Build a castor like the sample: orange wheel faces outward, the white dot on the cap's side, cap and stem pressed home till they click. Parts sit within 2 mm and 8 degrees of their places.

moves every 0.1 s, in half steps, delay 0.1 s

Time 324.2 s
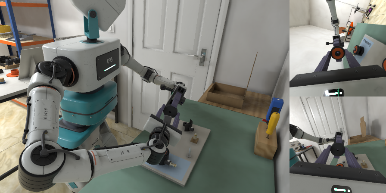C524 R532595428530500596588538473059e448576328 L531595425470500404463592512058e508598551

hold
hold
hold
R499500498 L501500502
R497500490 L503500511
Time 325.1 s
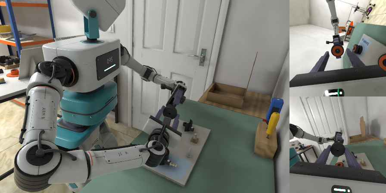C524 R531596424530503595588538472059e446575327 L533596430472502404463592513075e507597554

R508522485467498508500 L522520518530488503500
R511524486464498511500 L523522514535486504500
R512524486464500511500 L523522514535486504500
R511524486463500509500 L523524514535486504500
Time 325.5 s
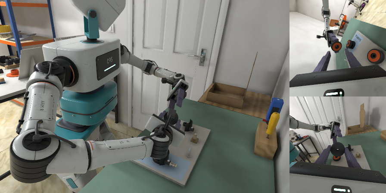C524 R532600420527526593586537465059e449565325 L538599434480522405459586529062e509587561

R509524487463498509500e529438506 L524524516535486504500
R510524484464498511500e535434512 L522522516535486504500e512472505
R511524482464498511500 L522522516535484506500e524454497
R509524483461498510500 L521520515535484506500e529452491
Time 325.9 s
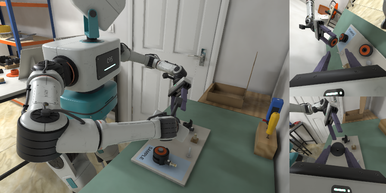C524 R535605417524552582584532456059e455552327 L543604438489546412452575545062e512578562

R509522483461500510500 L522518518535486504500e525464486
R509520483463500509500 L520522519535486504500
R509520483463498509500 L523520520535484504500
R509520481464498511500 L522520518535484504500
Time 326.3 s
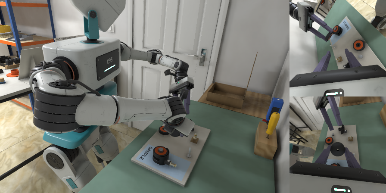C524 R537610413518575564582524448059e463540332 L547609441496567426444560557062e518569559

R511520480464500511500 L520520519535486504500
R511520480463500509500 L518520520535486504500
R509518481463498509500 L519518521535486504500
R509516481463498509500 L519518521535486504500
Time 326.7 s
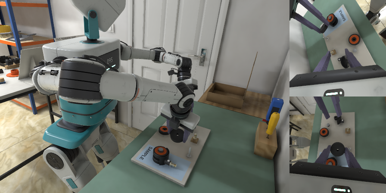C524 R539615409511590541581516443059e472530341 L552613446501584446435542564062e524565552

R508516479463498509500 L519516521535486504500
R508516479465498508500 L519516521535486504500
R509514481467500508500 L519516521537484504500
R506510486473500508500 L519514521535484504500
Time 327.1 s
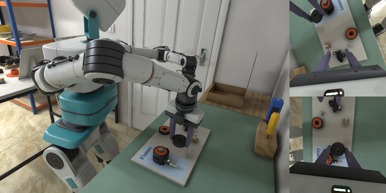C524 R541619404504599515581506442059e481524354 L556617450502595469427522565062e530561542

R503506491481500506500 L517514522535486504500
R503504495 L514512519530488503500
L512508511521492502500e509484462
R500500500500500500500 L506504507513496500500
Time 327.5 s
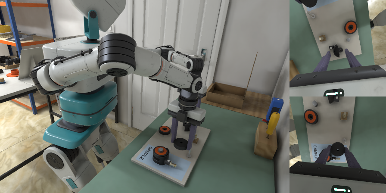C524 R542620402500600500581500441059e486522362 L560620455500600494420504559062e534557529

hold
L500500500500500500500
hold
R502500501
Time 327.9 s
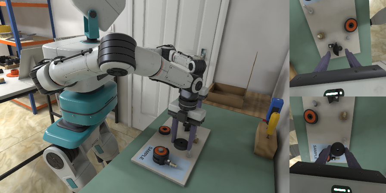C524 R542620402500600500581500441059e486522362 L561621456500600500418500558062e535556526

R520502504
R538506507500498500500
R547506509
R544506508
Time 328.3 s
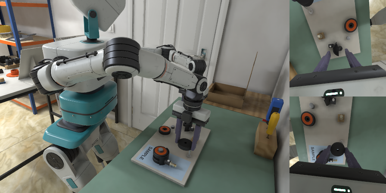C524 R547621403499600500581501442059e488525365 L561621456500600500418500558062e535556527

R526508505
R509514502
R502518499
R500520500
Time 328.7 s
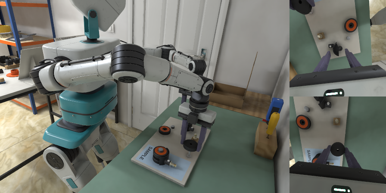C524 R552623404500600500581500442059e492529369 L561621456500600500419500558062e535556527

R500512500
hold
hold
hold
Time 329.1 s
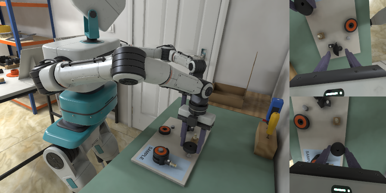C524 R552626404500600500581500442059e492530369 L561621456500600500419500558062e535556527

R500512500 L501516502
R500526500 L501532502500498500500
R500540500 L501546502
R500544500 L501550502
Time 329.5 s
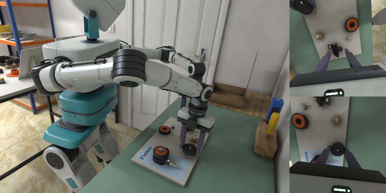C524 R552629404500600500581500442059e493532369 L561625456500600500418500557062e535558527

R500534500 L500538500
R502520499 L500518500
R500508500e501510498 L500506500
Re498506494
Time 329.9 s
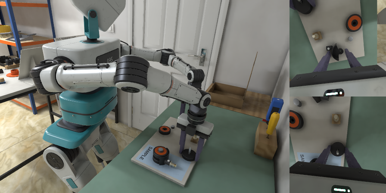C524 R552636404500600500581500442059e494536369 L561632456500600500418500557062e534561527

hold
R498504501500500500516 L500500500500500500460
L500500500500500500460
L500500500500500500460
hold
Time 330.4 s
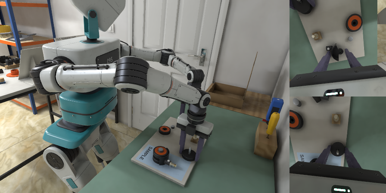C524 R552636404500600500581500442059e494537369 L561632456500600500418500557062e534562527

L500500500500500500460
L500500500500500500490
R502498499 L500500500500500500490
L500500500500500500490
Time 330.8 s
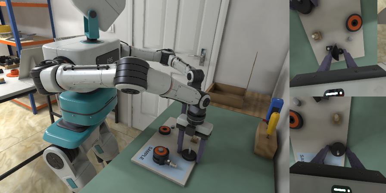C524 R552636404500600500581500442075e494537369 L561632456500600500418500557046e534562527

hold
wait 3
R500486500 L499488498
R500470500 L499474498
R500444500500498500500 L499450498
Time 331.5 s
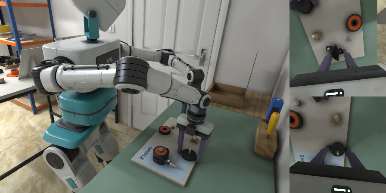C524 R552635404500600500581500442075e494536369 L561631456500600500418500557046e534561527

R501430502500496500460 L501432502500502500500
R505440509500486500460 L500436506496510499500e501466510
R507462517501476502460 L498450509494520500500
R509484524501468502500 L500470513491528498500
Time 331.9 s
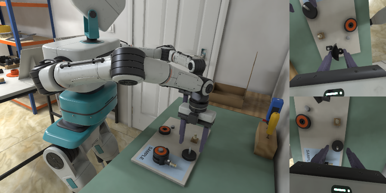C524 R553622405501600500584499446075e492530368 L561619456501600498420501560046e535556528

R512496526500464500500 L500482515487532500500
R512502526499464498472 L498488515487534500500
R512502526500464500500 L498488515487536498500
R512502526500462500500 L496490516487536498500
